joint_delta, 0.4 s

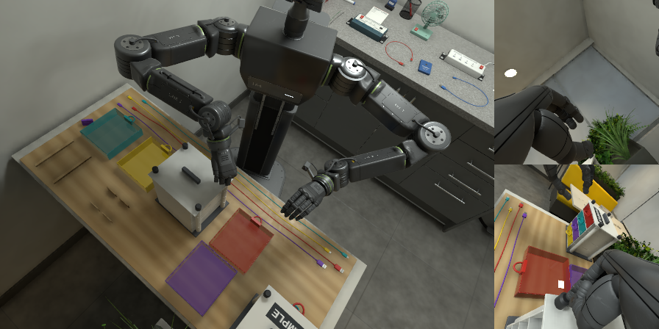R joints 98 41 -94 118 70 -59 44, 487 -39 233, 2 1 -100, 77 64 2, 0, tips 18 37 68, 15 40 104, 5 36 62, -8 34 55, -19 33 51. L joints 85 69 -103 126 -46 -35 126, 545 148 281, 75 -44 -50, -43 25 -86, 26, tips 13 -20 104, 17 -59 105, 3 -58 105, -10 -59 102, -23 -61 92. Torso joints 801. Base. Camera 890 41 1010, -52 -4 -85, -30 94 14

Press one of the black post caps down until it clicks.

R488497490493492503496500t500500500i500501501m501500501r500500500l500500500 L501497501495503502500501t500500500l500500500 T499 B500500500
